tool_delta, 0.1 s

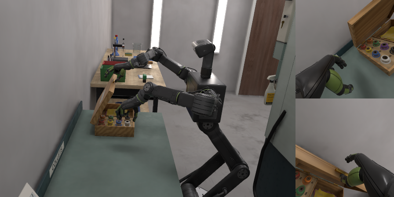R -178 489 1619, -36 93 2, -93 -36 6, 55, tips 16 37 124, 22 108 123, 9 106 127, -10 42 58, -21 41 53. L -71 602 1301, -7 99 8, 99 8 -12, 60, tips 15 -9 124, 23 -84 125, 6 -84 125, -10 -40 66, -22 -40 59. Base. Camera 792, 2 35 94, 100 -7 0

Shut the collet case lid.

R500498500500500500505t501500500i500505499m501509496r500500500l500500500 L500500500500500500499t500500500i500500500m500500500r500500500l500500500 B500500500
